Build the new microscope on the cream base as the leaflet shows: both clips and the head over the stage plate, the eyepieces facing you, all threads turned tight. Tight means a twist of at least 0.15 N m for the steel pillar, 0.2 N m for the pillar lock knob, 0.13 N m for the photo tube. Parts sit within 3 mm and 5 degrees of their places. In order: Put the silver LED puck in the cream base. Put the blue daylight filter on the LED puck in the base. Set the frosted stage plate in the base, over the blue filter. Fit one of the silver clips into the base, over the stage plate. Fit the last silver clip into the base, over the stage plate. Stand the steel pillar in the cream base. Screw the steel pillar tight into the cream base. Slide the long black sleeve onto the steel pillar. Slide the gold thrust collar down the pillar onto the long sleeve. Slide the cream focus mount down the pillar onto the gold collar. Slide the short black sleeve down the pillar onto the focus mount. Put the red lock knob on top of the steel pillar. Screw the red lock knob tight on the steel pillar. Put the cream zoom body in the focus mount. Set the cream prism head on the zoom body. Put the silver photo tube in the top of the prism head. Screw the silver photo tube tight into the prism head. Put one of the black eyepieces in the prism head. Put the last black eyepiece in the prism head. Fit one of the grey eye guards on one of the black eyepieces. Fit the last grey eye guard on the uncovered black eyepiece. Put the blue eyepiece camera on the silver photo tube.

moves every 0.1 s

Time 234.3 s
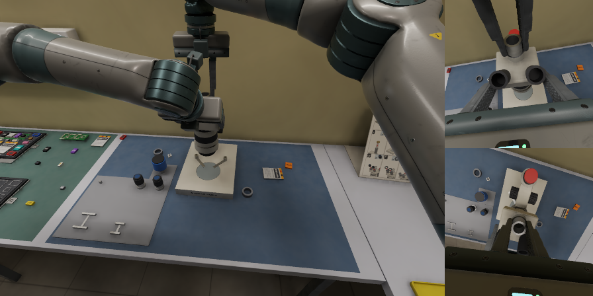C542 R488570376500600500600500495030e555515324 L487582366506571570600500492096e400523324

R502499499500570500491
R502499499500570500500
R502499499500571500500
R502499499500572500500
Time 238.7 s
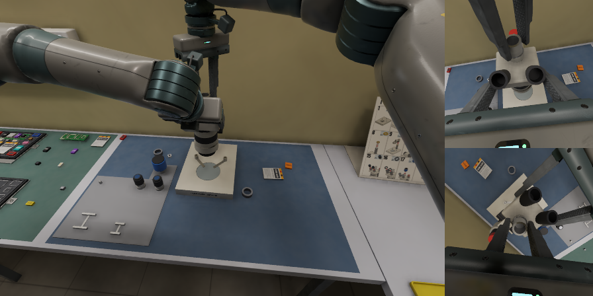C542 R488571376500600500425500434040e554509321 L487582366506571570600500492096e400523324

R501500499500435501500
R501500499500434500500
R501499499500432500500
R501498499500431500500
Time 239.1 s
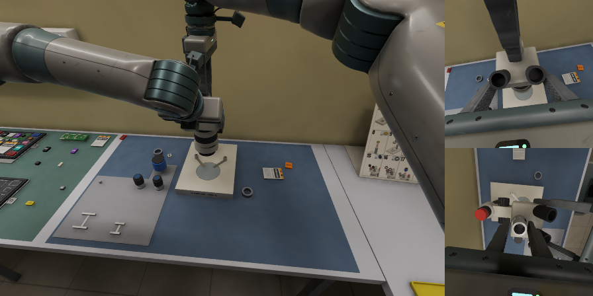C542 R488570376500600500496500400040e554512323 L487582366506571570600500492096e400523324

R501499498500431500500
R501499498500431500500
R501499498500432500500
R500499499500432500500e497509503
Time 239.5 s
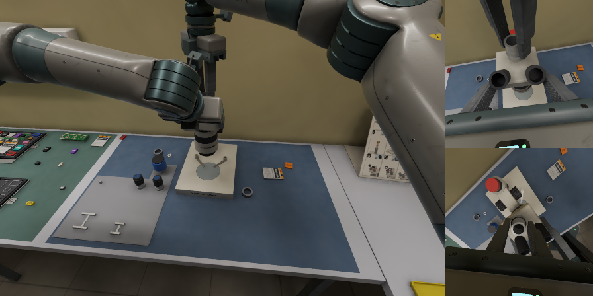C542 R488570376500600500571500430040e555516324 L487582366506571570600500492096e400523324

R501499499500432500500
R501499498500431500500
R501500498500431500500
R501500498500432500500
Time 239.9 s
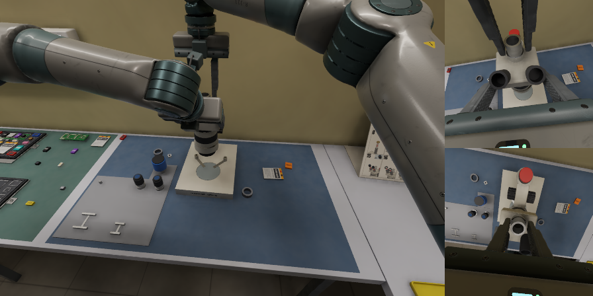C542 R488571376500600500600500505040e555518326 L487582366506571570600500492096e400523324

R501499499501450500500
R501499498500474500483
R501499498500510500500e497490496
R501499498500540500500
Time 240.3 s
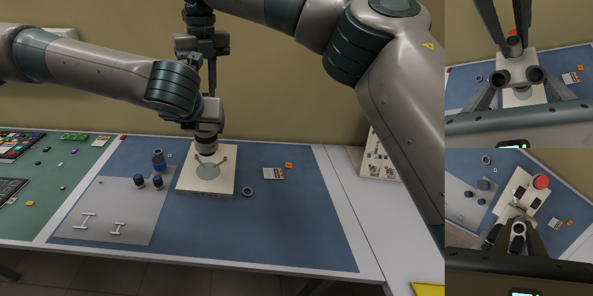C542 R488571376500600500596500528030e555519326 L487582366506571570600500492096e400523324

R502499499500561500500
R502499499500568500500
R502499499500570500492e496491496
R502499499500570500500
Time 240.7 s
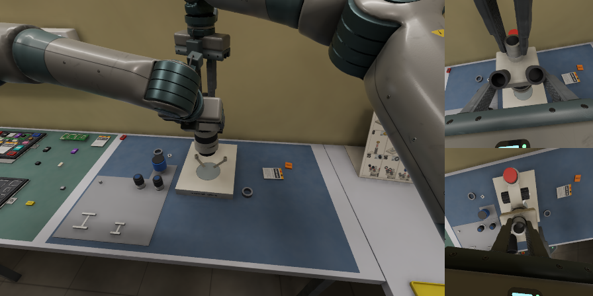C542 R488571376500600500587500450030e555515324 L487582366506571570600500491096e400523325

R501499499500571500500
R501499499500572500500
R501499499500573500500e494490495
R502499499500573500500
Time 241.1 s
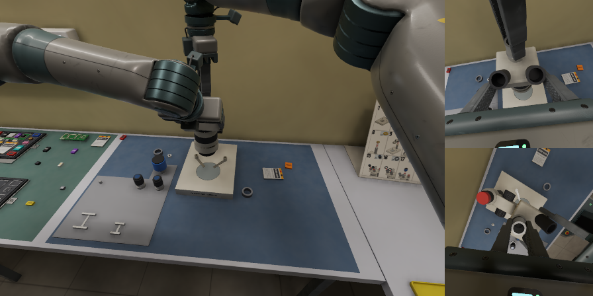C542 R488571376500600500517500401030e554511322 L487582366506571570600500492096e400523324

R502499499500571500500
R502499499500567500500
R502499499500565500500
R501499499500567500500
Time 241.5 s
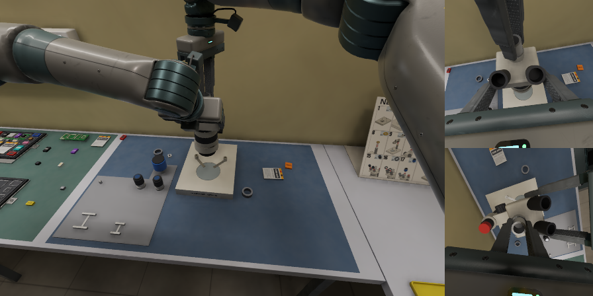C542 R488571376500600500440500420030e553507320 L487582366506571570600500491096e400523325

R501499499500570500500
R501500499500572500500
R501500499500573500500
R502499499500573500500
